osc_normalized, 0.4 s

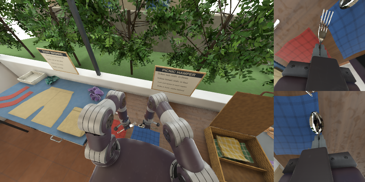R 366 13 66, 1 0 -100, 99 10 1, 5. L 298 201 85, 0 0 -100, -72 -69 0, 7. Base. Head 15 48. Camera 19 22 961, 64 17 -75, 26 -97 0

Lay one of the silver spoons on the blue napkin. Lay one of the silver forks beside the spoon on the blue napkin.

[-0.216, 0.011, -0.056, 0.003, 0.002, -0.050, 0.99, -0.027, 0.004, -0.001, 0.007, -0.001, -0.442, 0.99, 0.000, 0.000, 0.000, 0.000, 0.000]
